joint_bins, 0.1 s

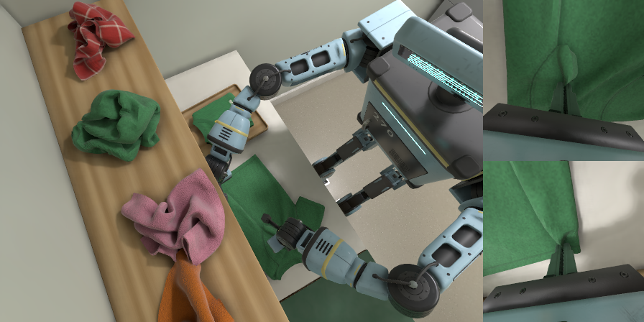R joints 104 18 -111 51 -83 63 -63, 636 -197 24, 5 1 -100, 99 12 5, 3. L joints 109 17 -118 82 -92 59 -15, 525 87 22, 5 -1 -100, -99 -13 -5, 3. Torso joints 439. Base. Camera 683 82 1044, -17 -30 -94, -88 48 0

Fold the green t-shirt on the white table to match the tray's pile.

127 127 128 126 128 128 127 2 128 128 128 128 128 128 128 1 128 128 128 128
